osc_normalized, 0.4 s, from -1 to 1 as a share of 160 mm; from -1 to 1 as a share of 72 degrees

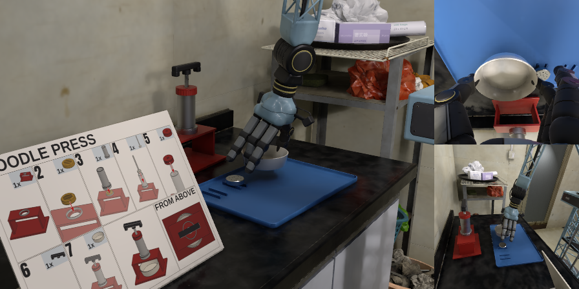R 636 -31 74, 26 1 -97, 2 100 2, 111, tips 0 -70 176, 30 102 173, 0 64 178, -30 107 171. Camera -167 1133 537, 61 -73 -30, -77 -64 1

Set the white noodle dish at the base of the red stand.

[0.241, 0.082, 0.008, 0.001, -0.003, 0.064, -0.26, 0.000, 0.000, 0.000, 0.000, -0.027, 0.006, 0.000, 0.000, 0.000, 0.000, 0.013, -0.009]
